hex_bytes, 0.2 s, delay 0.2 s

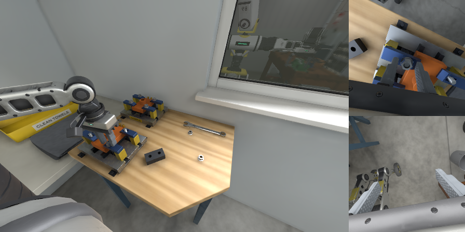R 477 248 -60, 0 100 0, 87 0 -50, 110. L -249 344 287, 0 100 0, -97 0 24, 34. Base. Camera 453, 0 61 79, 100 0 0

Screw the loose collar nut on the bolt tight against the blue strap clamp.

8008008008008008000008008008008037FF2B4B0B800800800
